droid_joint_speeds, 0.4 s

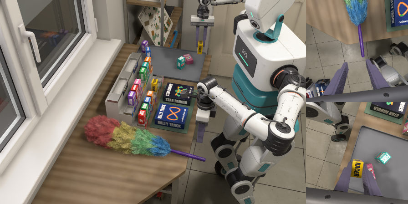R joints 84 133 -87 125 -76 85 99, 166 -491 150, 6 20 -98, 96 -30 0, 27. L joints 99 54 -89 117 98 -94 37, 397 222 197, 0 0 -100, -45 -89 0, 50. Torso joints 354. Base. Camera 784 1121 1255, -15 -72 -67, -98 21 -1

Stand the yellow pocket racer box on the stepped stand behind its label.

[-0.04, -0.17, 0.10, 0.03, 0.03, 0.00, 0.21, 0.81, 0.00, 0.00, 0.00, 0.00, 0.00, 0.00, 0.00, 0.61, 0.000, 0.000, 0.000, 0.000]
